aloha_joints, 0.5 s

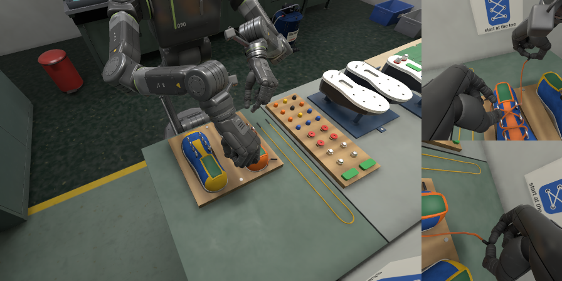R joints 81 19 -55 62 49 -71 -6, 706 -145 145, 15 -24 -96, 83 56 0, 0, tips 18 38 107, 20 53 108, 6 44 64, -10 41 58, -22 41 52. L joints 57 16 -45 108 20 -82 71, 562 -14 163, 25 -46 -85, -97 -13 -22, 4, tips 15 -33 125, 15 -60 126, 7 -44 75, -10 -41 66, -21 -39 60. Torso joints 237. Base. Camera 928 -312 604, -56 24 -80, 45 89 -4
[0.997, 0.272, -0.791, 1.893, 0.350, -1.436, 1.231, 0.04, 0.015, -0.033, 0.125, 0.015, -0.060, 0.126, 0.007, -0.044, 0.075, -0.010, -0.041, 0.066, -0.021, -0.039, 0.060, 1.419, 0.333, -0.961, 1.077, 0.849, -1.248, -0.096, 0.00, 0.018, 0.038, 0.107, 0.020, 0.053, 0.108, 0.006, 0.044, 0.064, -0.010, 0.041, 0.058, -0.022, 0.041, 0.052, 0.237, 0.000, 0.000, 0.000]

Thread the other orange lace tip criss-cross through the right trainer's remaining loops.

[0.996, 0.273, -0.791, 1.893, 0.350, -1.435, 1.231, 0.04, 0.015, -0.034, 0.125, 0.015, -0.060, 0.126, 0.007, -0.044, 0.075, -0.010, -0.041, 0.066, -0.021, -0.039, 0.060, 1.298, 0.290, -0.999, 1.012, 0.841, -1.089, -0.076, 0.00, 0.018, 0.042, 0.104, 0.020, 0.049, 0.106, 0.006, 0.044, 0.064, -0.010, 0.041, 0.058, -0.021, 0.041, 0.052, 0.238, 0.000, 0.000, 0.000]
